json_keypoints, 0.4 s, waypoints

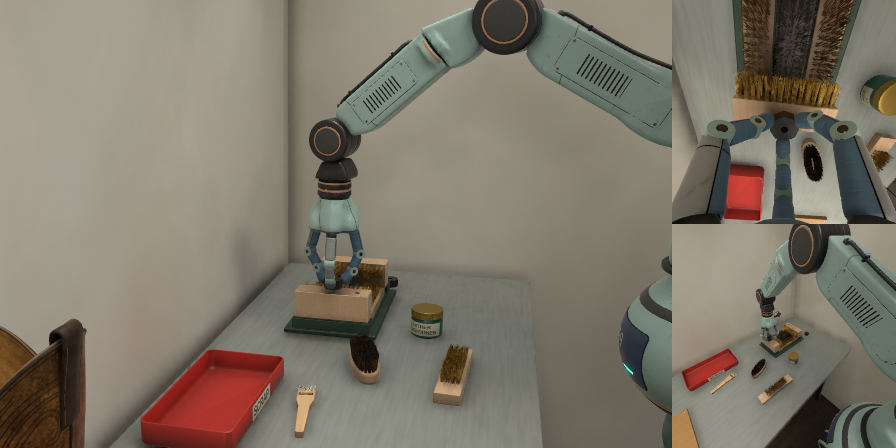R 591 -117 106, 1 0 -100, -90 43 0, 27, tips 0 -21 146, 19 11 147, -19 10 146. Base. Camera 357 1185 529, 17 -96 -24, -98 -18 1
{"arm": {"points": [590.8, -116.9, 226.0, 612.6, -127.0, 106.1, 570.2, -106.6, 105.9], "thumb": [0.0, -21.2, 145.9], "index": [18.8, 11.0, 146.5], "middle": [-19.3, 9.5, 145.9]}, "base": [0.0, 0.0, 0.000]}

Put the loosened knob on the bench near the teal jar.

{"arm": {"points": [582.3, -113.9, 243.7, 597.2, -120.8, 123.7, 568.5, -106.8, 123.6], "thumb": [0.0, -15.2, 143.9], "index": [7.2, 4.4, 141.0], "middle": [-10.2, 7.2, 142.6]}, "base": [0.0, 0.1, 0.000]}
